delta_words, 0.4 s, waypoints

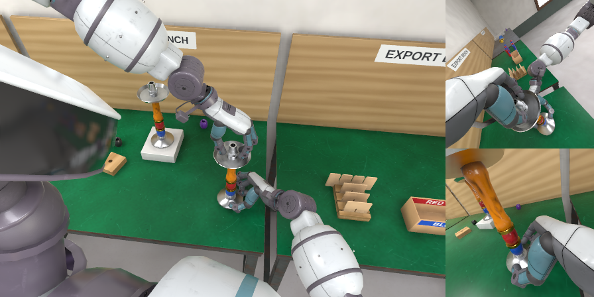R 38 844 578, -77 64 3, 3 -1 100, 37, tips 22 19 142, 22 98 144, 9 54 93. L 34 616 576, 1 100 0, -100 1 8, 33, tips 22 -31 153, 33 -85 155, 9 -84 154. Base. Camera 865, 1 73 69, 100 -1 0

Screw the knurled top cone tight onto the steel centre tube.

R left 1 down 9 near 1 tipnear 1 close 1t496501500i498499500m500500500 L left 1 down 1 ccw 6 tipleft 1 open 1t500500500i501500499m500500500 B500500500
